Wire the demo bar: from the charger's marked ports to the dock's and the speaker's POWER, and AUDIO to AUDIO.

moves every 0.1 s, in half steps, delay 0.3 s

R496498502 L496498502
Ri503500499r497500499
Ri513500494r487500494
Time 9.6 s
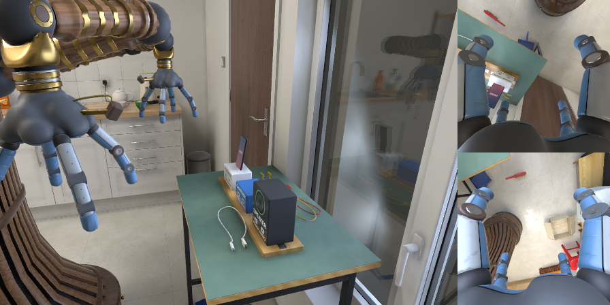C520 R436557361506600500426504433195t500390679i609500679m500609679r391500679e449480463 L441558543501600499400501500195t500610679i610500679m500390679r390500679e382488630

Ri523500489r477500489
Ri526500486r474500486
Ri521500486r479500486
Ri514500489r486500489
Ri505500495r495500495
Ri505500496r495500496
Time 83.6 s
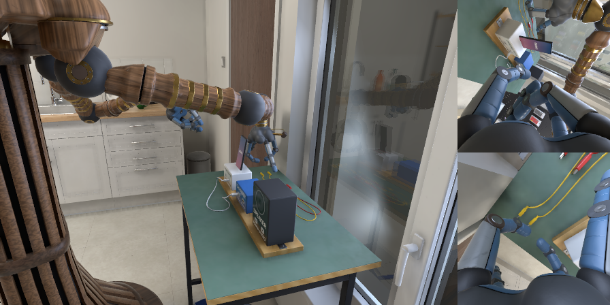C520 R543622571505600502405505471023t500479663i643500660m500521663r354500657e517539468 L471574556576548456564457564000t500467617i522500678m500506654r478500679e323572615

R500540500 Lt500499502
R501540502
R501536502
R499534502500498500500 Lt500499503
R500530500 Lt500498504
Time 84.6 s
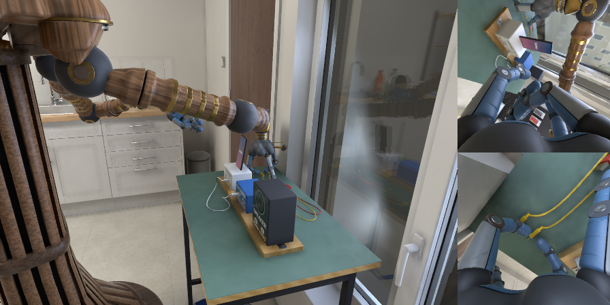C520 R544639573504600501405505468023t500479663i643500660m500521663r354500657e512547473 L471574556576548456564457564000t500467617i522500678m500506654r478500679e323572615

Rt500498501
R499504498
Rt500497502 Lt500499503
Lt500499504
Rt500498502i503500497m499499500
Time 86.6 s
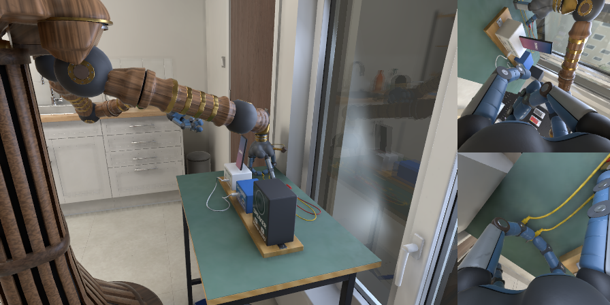C520 R544641573505600501405505468002t500489661i639500664m500511661r361500663e512547474 L471574556576548456564457564000t500467618i522500678m500506655r478500679e323572615

R498500499t500504497i492500505m500493495r508500505 L497506503t500499500
R498496499t500505497i492500505m500492495r508500505 L494516513t500499501
R496492499i492500505m500492494r509500505 L499518537499498502500t500499502
R497490497i492500505r507500504 L507516565501494504500t500499503
R499486498t500506496i492501505m500491494r506500503 L522496584501492504500t500499504
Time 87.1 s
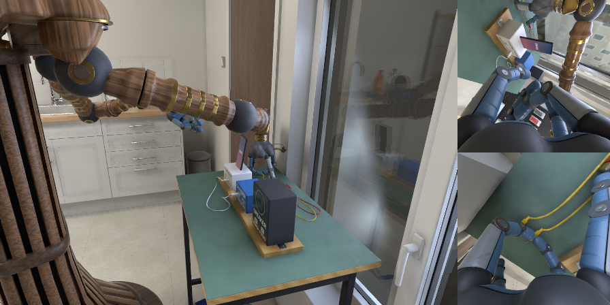C520 R544641573505600500405505468002t500489662i634500667m500511662r373500671e512546474 L471575557576548456564457564000t500467617i522500678m500506655r478500679e322572615

R499482498i492501505r504500502 L537470593500490506500t500499503m500504497
R498472499i491500505 L539456579500488506500t500499500m500504497
R496462499 L530458551500488506500t500500499m500504497
R494442498 L501494498498488506500t500501500
R492420498502502499500e516464488 L468540448499486504500t500500501
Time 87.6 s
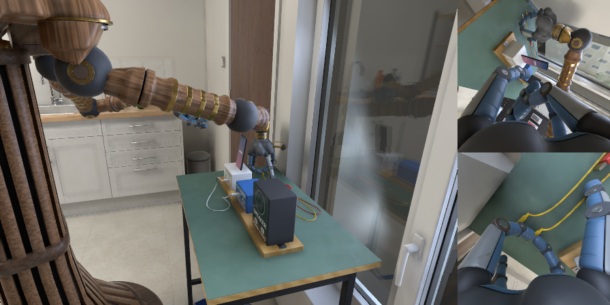C520 R544637573505600501405505468001t500490662i623500674m500511662r383500677e513546473 L477574578577551461561460568000t500467617i522500678m500505656r478500679e322566619

R490398499505508497500i498500501r501500500e520454481 L447566425499488504500m500504497
R485382502509514497500e522452477 L445568427499492504500t500499502
R485380502514522496500e521456471 L454560444497496503500t500499503
R484382504518530497500e519464466 L467548463t500499504
R482380503521536500500e517468465 L481532480499500502500t500499504
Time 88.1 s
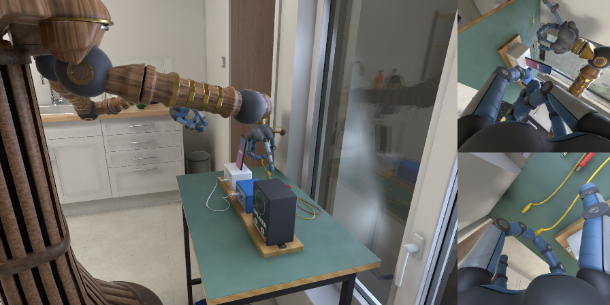C520 R542617573507600504404508472001t500490662i618500676m500511662r384500677e518538468 L472581571578554469555464575000t500468617i522500678m500506655r478500679e320569617

R478380504522536503500e514470467 L492516493
R474380503522536503500e512468474 Lt500500501m500504497
R470382503518538503500e508464488 Lt500500499
R463382503515538507500e505462497
R455386503512538508500e502462507 Lt500500501
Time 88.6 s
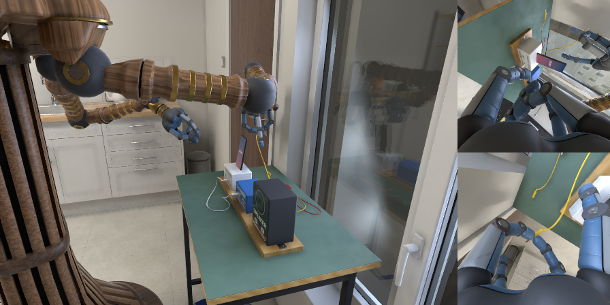C520 R537584575513597520401512504001t500490662i617500677m500511662r384500677e523527457 L466590565578554469554465576000t500467618i522500678m500504656r478500679e312578608

R441396501511536512500e500466513 Lt500499502
R425408498511534518500e498476512 Lm500504497
R411452492511534524500e499506504 Lt500499503
R400506484512532529500e499544491 Lt500499504
R406556480512528535500 Lt500499505
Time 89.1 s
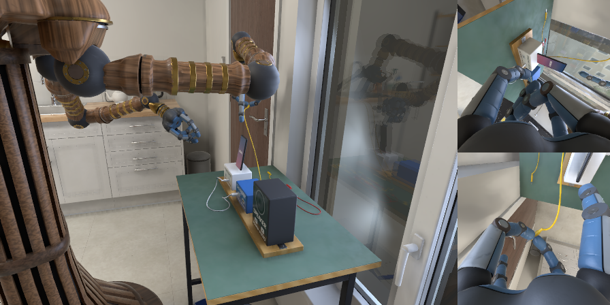C520 R525554575515595528408502540001t500490662i617500677m500511662r384500677e525517456 L466590565578555469555466576000t500467617i522500678m500505655r478500679e312577608

R419580477515526540500 Lt500499504m500504497
R432598475518526543500 Lt500501500m500504497
R441600476520524544500e471634431 Lm500504497
R444600477518520543500e465622424
R446598477519516541500e449626426 Lt500499501m500504497
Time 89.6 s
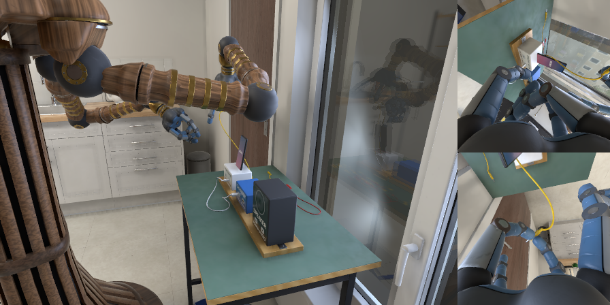C520 R501562571496592538427471562001t500490662i617500677m500511662r384500677e524531451 L466590565578555469555466576000t500466618i522500678m500503656r478500679e312577608

R450596479516514536500e438626435
R454588480511510526500e436608449 Lt500499502m500504497
R457570485507504517500e450576466 Lt500499503
R466542489e470542482 Lt500499504
R479520494 Lt500499505
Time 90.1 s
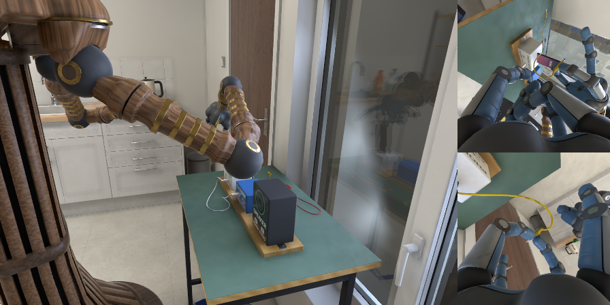C520 R486589566473579555455439566001t500490662i617500677m500510662r384500677e513566431 L466590565578555469555466576000t500467617i522500678m500505655r478500679e312577608

R489506495 Lt500499504m500504497
R497500497 Lt500501500m500504497
Lm500504497
hold
Lt500499501m500504497
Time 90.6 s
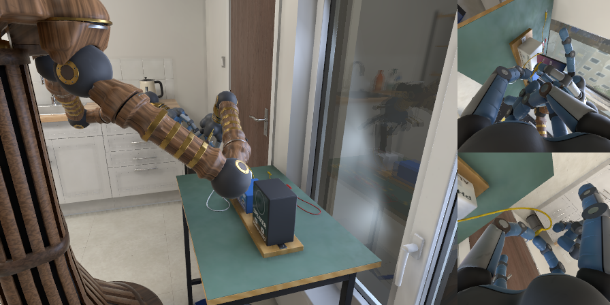C520 R480597564469576557459435564001t500490662i617500677m500510662r384500677e505578426 L466590565578555469555466576000t500466618i522500678m500503656r478500679e313577608

hold
R499498498 L499498498t500499502m500504497
Lt500499503
Lt500499504
Lt500499505
Lt500499504m500504497
L499500498m500510492
L502502494t500500502m500510492
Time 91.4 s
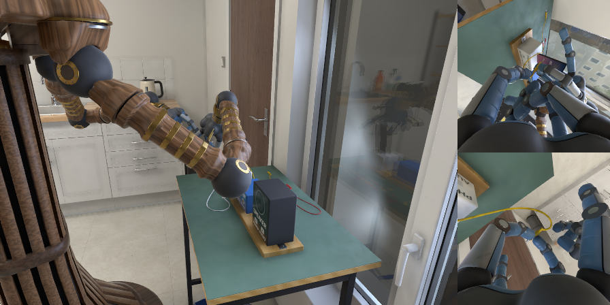C520 R480597564469576557459435564001t500490662i617500677m500510662r384500677e505578426 L466590565578555469555466576000t500467617i522500678m500504656r478500679e313578608

L507504492
L514510490501500498500t500499503m500510492
L518512489t500499504
L521512487502498499500
L519512487
L516512488
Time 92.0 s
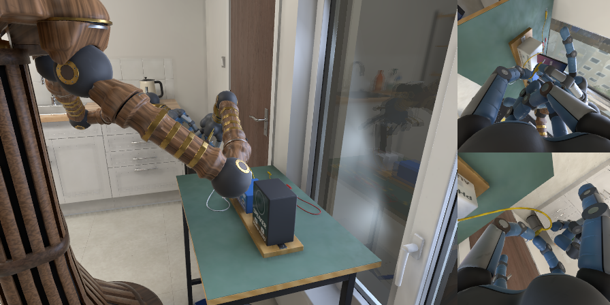C520 R480597564469576557459435564001t500490662i617500677m500510662r384500677e505578426 L468591563578554469555465576000t500467617i522500678m500505655r478500679e315579608

L515510492501500498500
L512508493t500499502
L508504494
L503502497
Lt500499503
